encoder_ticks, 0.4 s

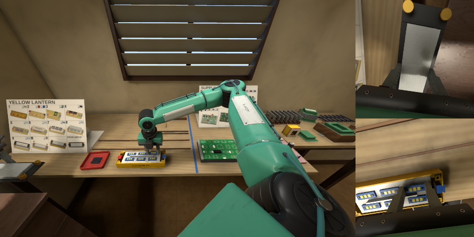R joints 102 45 -110 113 93 -76 103, 530 -201 53, 0 0 -100, -60 -80 0, 43. L joints 90 36 -83 62 -93 96 80, 750 327 127, 0 -1 -100, -81 59 -1, 57. Torso joints 507. Base. Camera 127 -53 547, 66 -50 -56, -61 -80 0
3210,2561,793,3333,3107,1183,3217,43,3072,2460,1104,2755,987,3136,2956,57,507,0,0,2048

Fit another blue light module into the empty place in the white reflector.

3205,2561,791,3332,3102,1187,3217,39,3073,2460,1104,2756,988,3137,2956,52,508,0,0,2048
